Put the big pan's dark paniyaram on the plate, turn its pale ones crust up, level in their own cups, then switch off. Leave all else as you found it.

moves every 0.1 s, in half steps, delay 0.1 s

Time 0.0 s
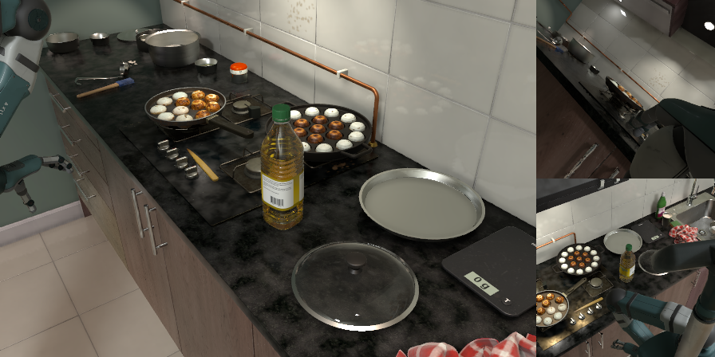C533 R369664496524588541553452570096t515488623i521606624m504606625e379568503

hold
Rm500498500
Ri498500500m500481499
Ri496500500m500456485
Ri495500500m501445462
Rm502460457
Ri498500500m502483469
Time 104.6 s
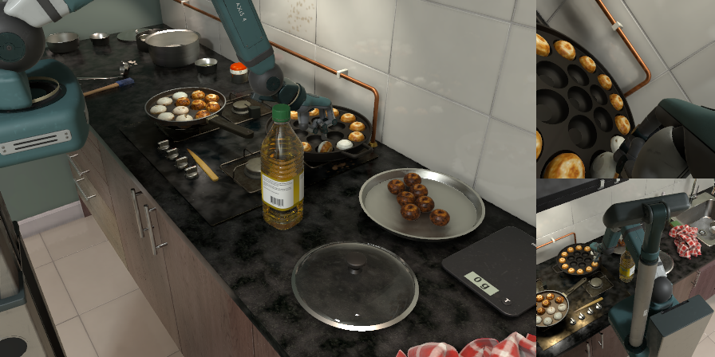C533 R531652528525597496579482558000t521544580i517552626m506544574e460528494

R531540481i500496499
R506532494
R495510502i500499500
R475486512501496498500
R456472522501492498500
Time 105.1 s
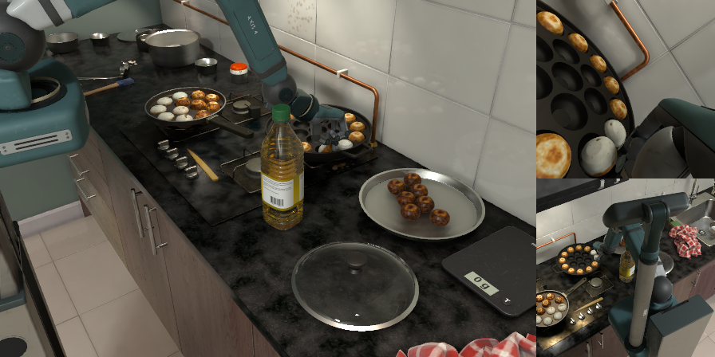C533 R536658525524597494581483556000t521544580i517548625m506544574e463534492

R449474527500492500500
R454490522500492500500
R470512513
R485526507
R494526503
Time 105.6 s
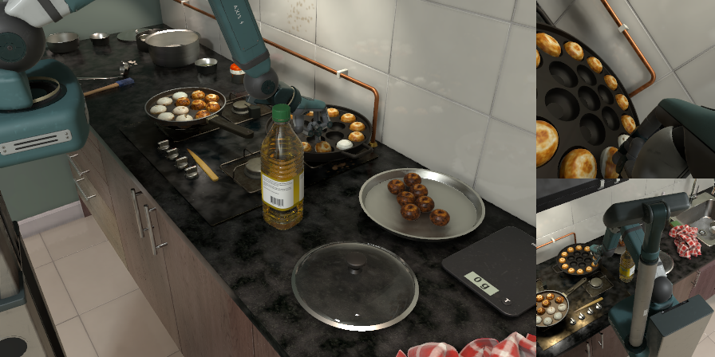C533 R526655530525597496578482560000t521544580i517548625m506544574e459528495

R501514503
R508486502
R519466506
R543470517
R565490527
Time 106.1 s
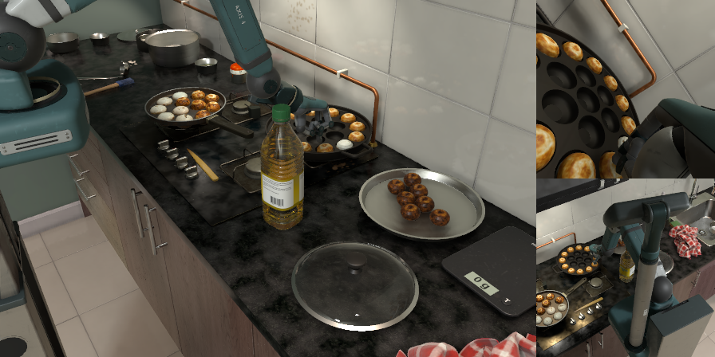C533 R528653531525597496578482560000t521544580i517548624m506544574e459529495

R580504532
R579506531500502500500
R549502520
hold
R500498500
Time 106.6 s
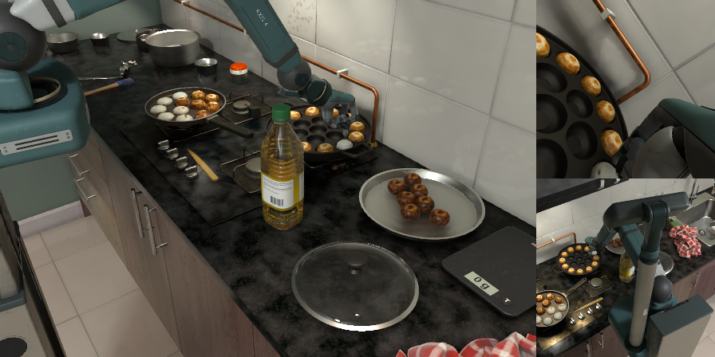C533 R545654538525597496578483560000t521544580i517548625m506544574e463537496

R500500500500500500500
hold
hold
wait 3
R499500502
hold
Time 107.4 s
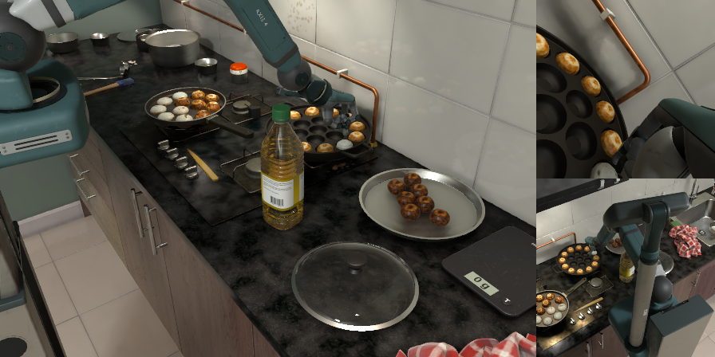C533 R545654538525597496578483560000t521544580i517548625m506544574e463537496

hold
hold
R500518500
R500534500
R499536497
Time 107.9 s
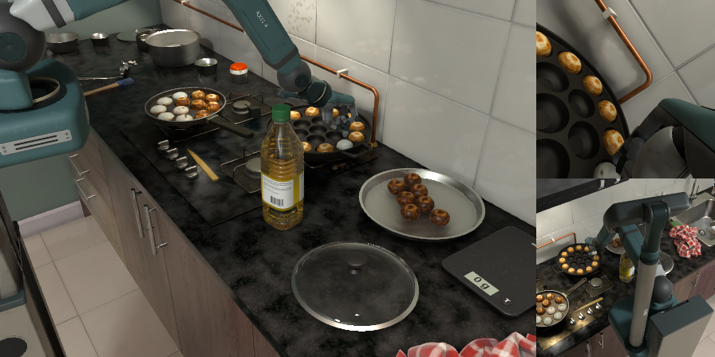C533 R544656538524597496578483560000t521544580i517548625m506544574e463538496

R499524497
R499518493
R499516490
hold
R498506495
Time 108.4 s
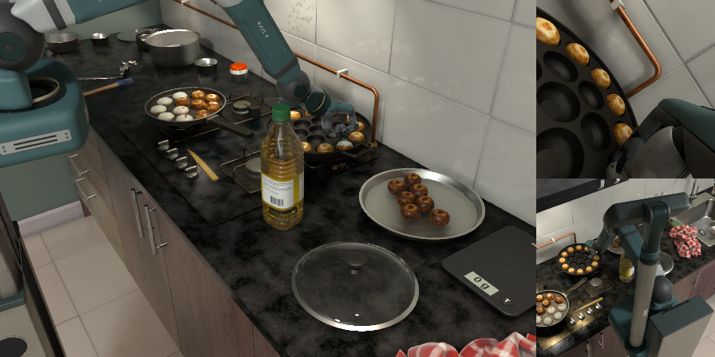C533 R544661537525597496578482560000t521544580i517549625m506544574e464542497

R501466503i500498499
R498434504
R489444466500504500500
R478482427500510500500
R482522433500510500500i500499500
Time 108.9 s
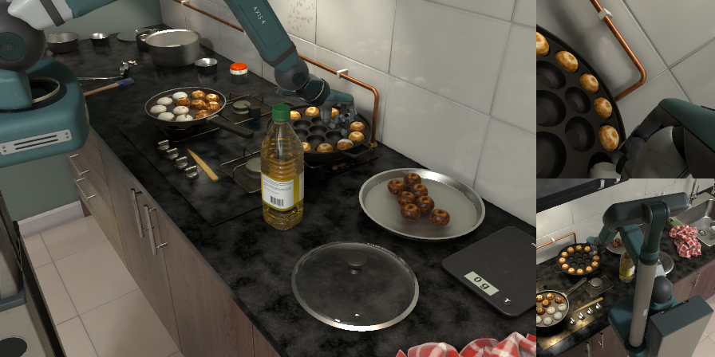C533 R543652533525597495579482558000t521544580i517547624m506544574e463535495

R491540466
R498534492i500500501
R503512504
R510484524500496500500
R516470545500494500500
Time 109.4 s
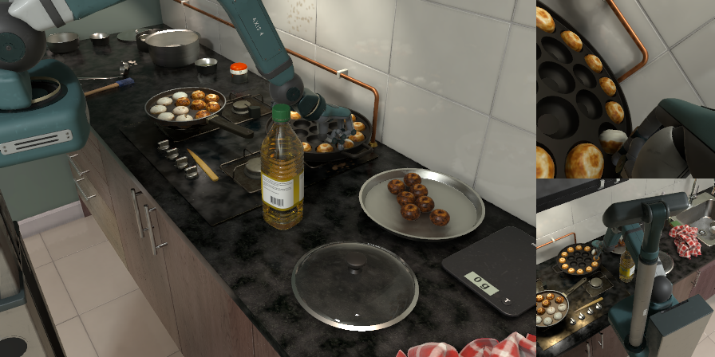C533 R541658527525597495581482556000t521544580i517547624m506544574e464536492

R518474555500492500500
R513490551500494500500
R509512534500496500500
R504526518
R499524506
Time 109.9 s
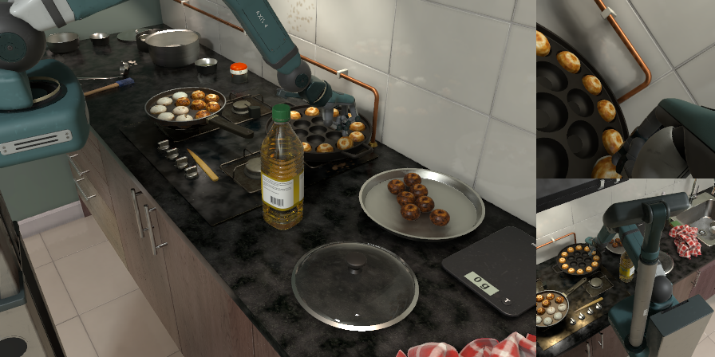C533 R545655538525597496578483560000t521544580i517547624m506544574e463538496

hold
R500476500
R501446498
R499454497
R498480499
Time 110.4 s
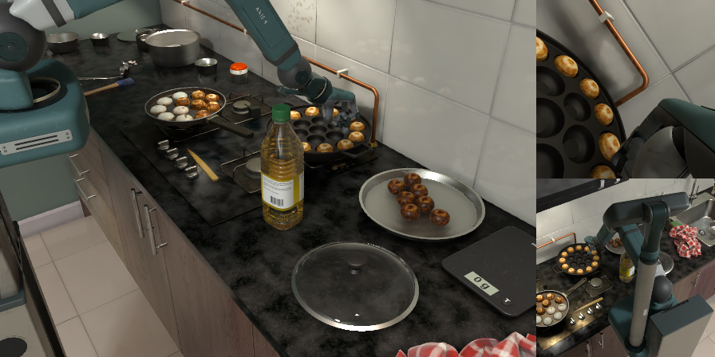C533 R545651538525597496578482560000t521544580i517547624m506544574e463536496

hold
hold
R489504537500494500500
R477506572500488500500
R472508594500484500500
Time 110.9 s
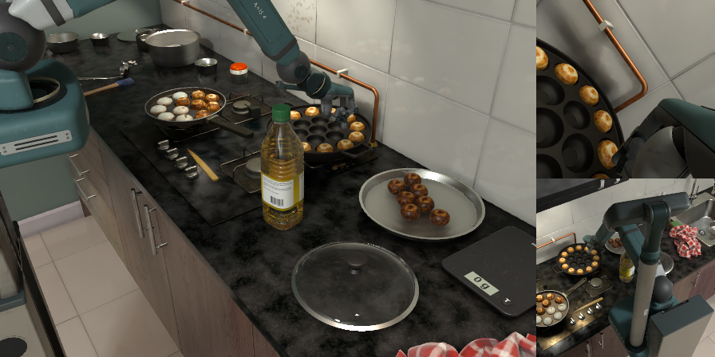C533 R543650543525597497576482562000t521544580i517547624m506544574e462535497

R472508594500484500500
R470508593500484500500
R470508593500484500500
R469508595500486500500
R469508595500486500500
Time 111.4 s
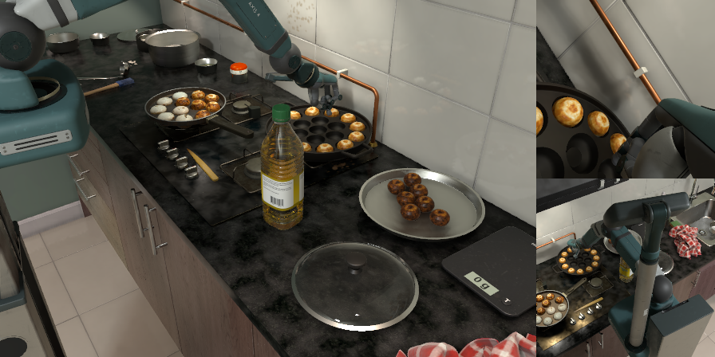C533 R536653566525597499567483572000t521544580i517547624m506544574e458541507

R471506596500486500500
R472508589501486498500
R478516556
R488522521
R497518501502500501500
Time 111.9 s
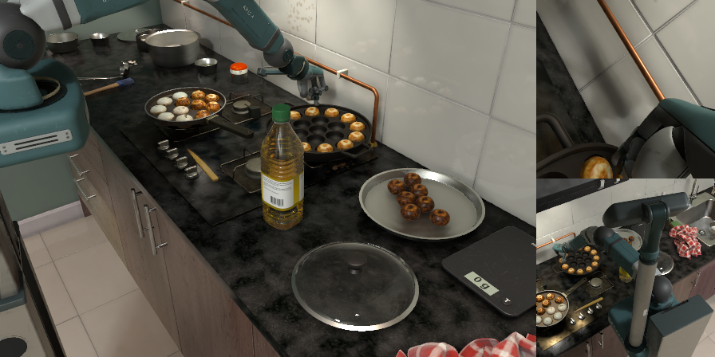C533 R530656586525597502559483579000t521544580i517547624m506544574e454549516

R498512499
R499508502
R499500502i500501500
R502472501
R503444499
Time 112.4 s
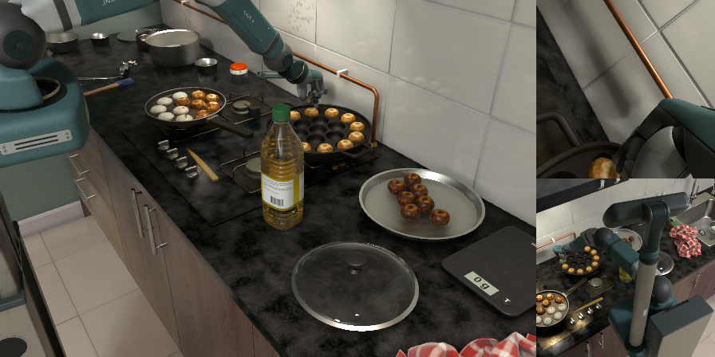C533 R530657586525597502560483578000t521544580i518546624m506544574e454551516

R501452498
Ri500502501
hold
hold
Ri499501500
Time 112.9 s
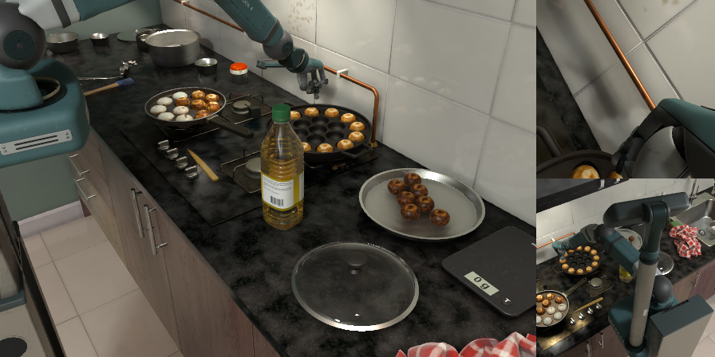C533 R530650586525597503560483578000t521544580i518547624m506544574e453545516

hold
R480504487
R443512462500498500500
R414516441
R401516435500498500500i500502501
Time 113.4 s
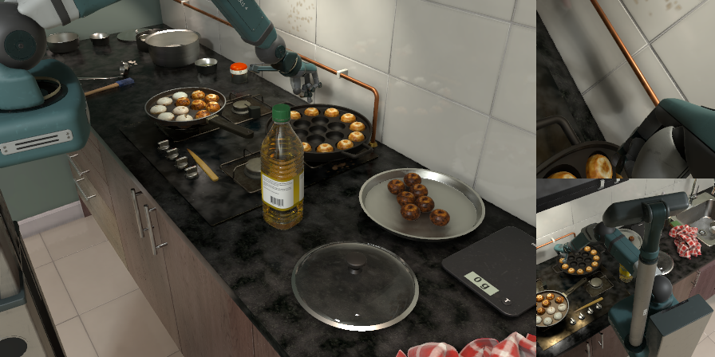C533 R523652581525597503559482579000t521544580i518546624m506544574e452541515

R423520449500498500500
R461526476
R491526495
R501520503
R502510501
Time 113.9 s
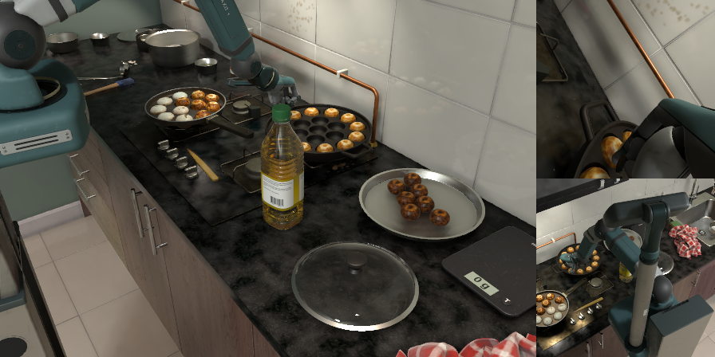C533 R510657573525597503558482579000t521544580i518547624m506544574e449535515

R498504499
R505486503
R516454513
R518444517
R510466510
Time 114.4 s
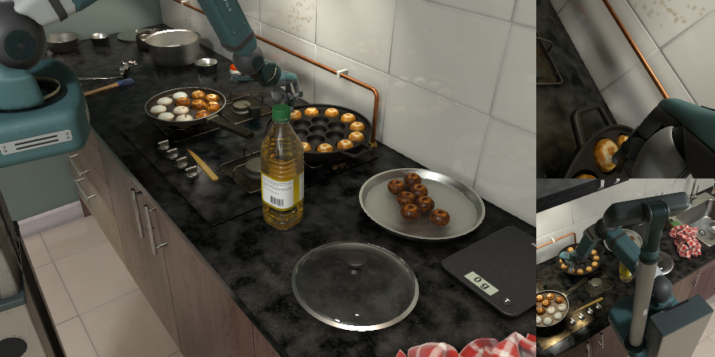C533 R512652575525597504558482579000t521544580i518547624m506544574e449534514

hold
R500502500
hold
hold
R521516507
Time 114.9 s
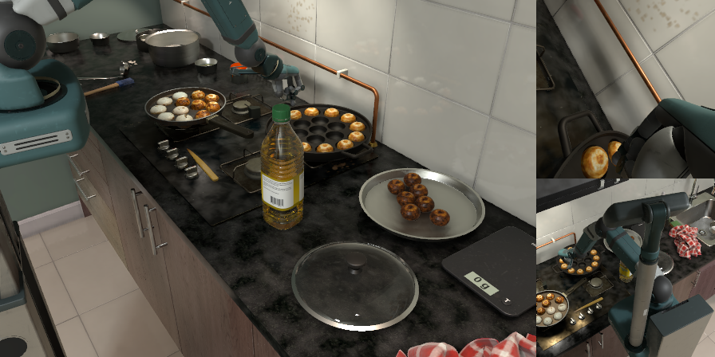C533 R513650575525597503558482579000t521544580i518547624m506544574e448532514

R541530516500502500500
R534536514
R513528505
R498518499500500500500
R496512498
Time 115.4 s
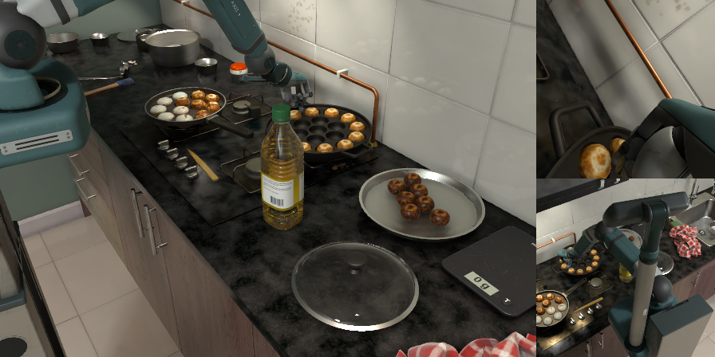C533 R518657577525597503559482579000t521544580i518547624m506544574e451540515

R500508500
R502500501
R502470501
R500446500i499500500
R500454500
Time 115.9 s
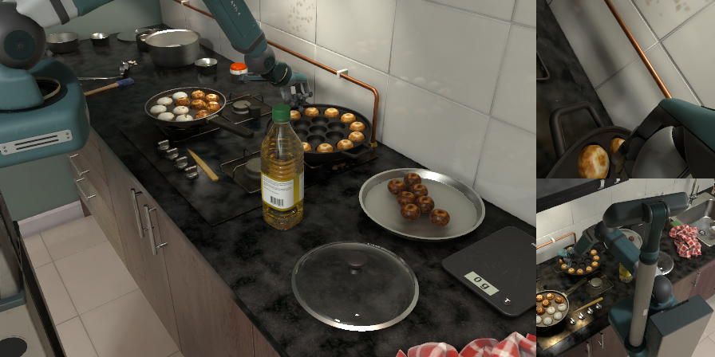C533 R519654578525597503559483579000t521544580i518548625m506544574e451539515

R501480498
hold
hold
R461488483500498500500
R425476466499496502500
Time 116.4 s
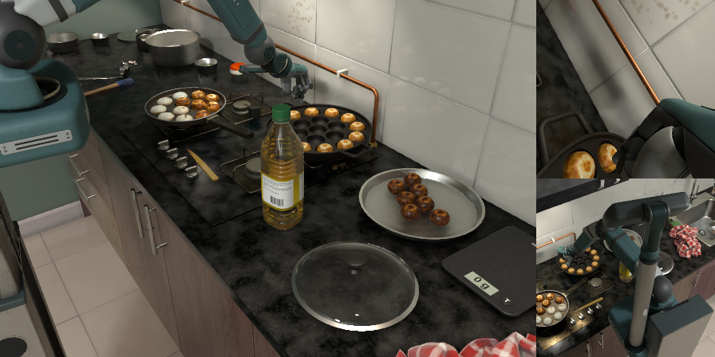C533 R518650577525597503559483579000t521544580i517548625m506544574e450535514

R405474457499498506500
R404484454496500511500
R406496455493500517500
R407500458492500519500
R405502457492500519500
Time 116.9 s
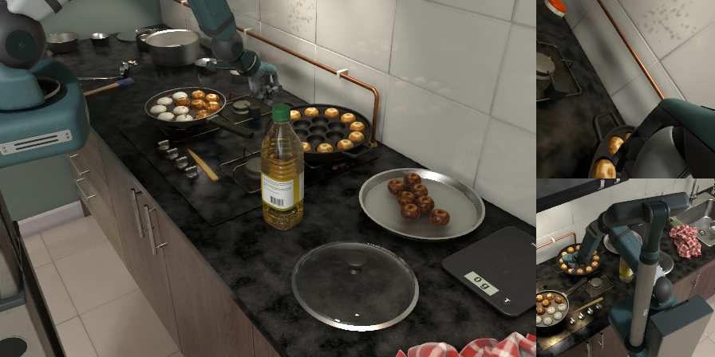C533 R494646566517599500559490580000t521544580i517548625m506544574e442520511

R405502457490500518500
R405504457489500519500
R405504457489500519500
R404504459489500519500
R404502459489500517500
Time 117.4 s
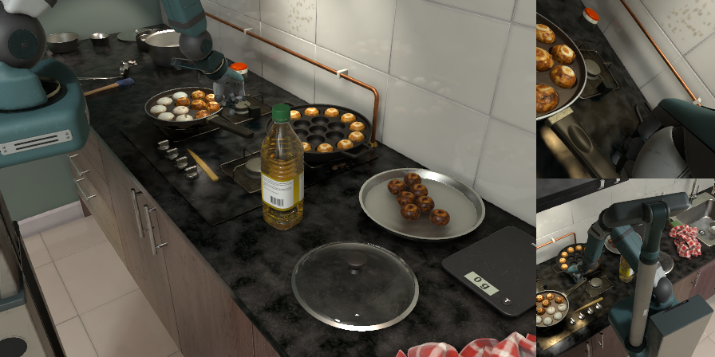C533 R470647555502600492559505580000t521544580i517548625m506544574e434511510

R406504460489498517500
R408510459489498517500
R413522464491496513500
R421536469492494510500
R436554474494494506500
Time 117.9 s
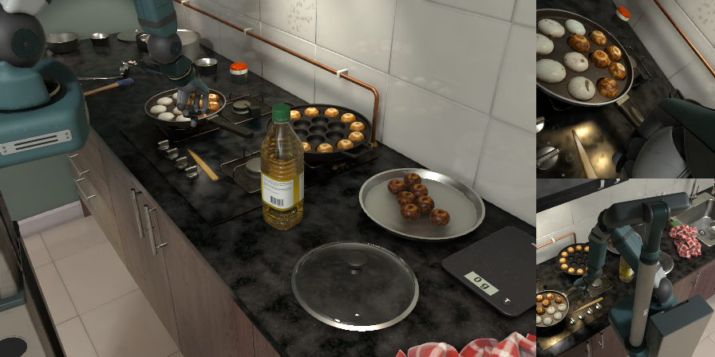C533 R446650544490598484556519580000t521544580i517548625m506544574e427507510

R453564481495494504500
R474546490
R490518497
hold
hold
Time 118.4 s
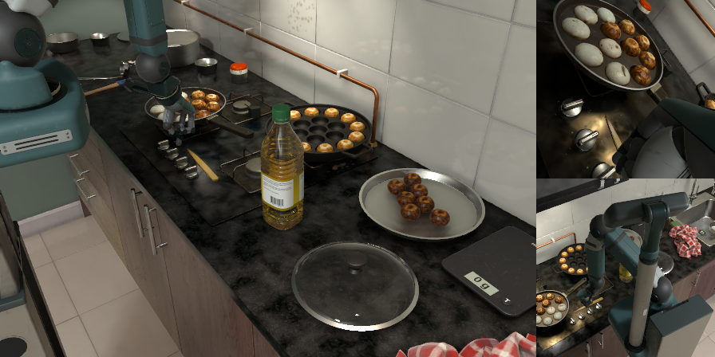C533 R438660541488597481553523582000t521544580i517548625m506544574e428515518

R500524500
R501546498
R501556498
R503546499
R508528498503504499500
